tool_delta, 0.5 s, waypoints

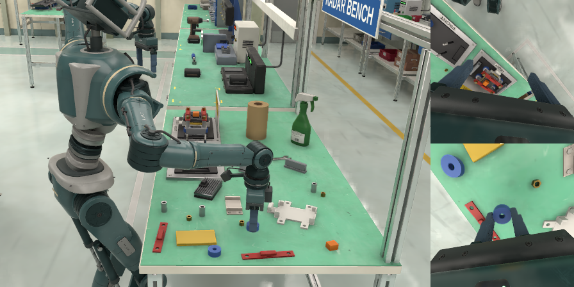R 129 708 1115, 0 100 0, 10 0 99, 33. L -261 457 1856, 0 100 0, -56 0 83, 110. Base. Camera 1619, 1 39 92, 100 -3 0

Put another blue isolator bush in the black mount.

R568681464500500500467 L500500500
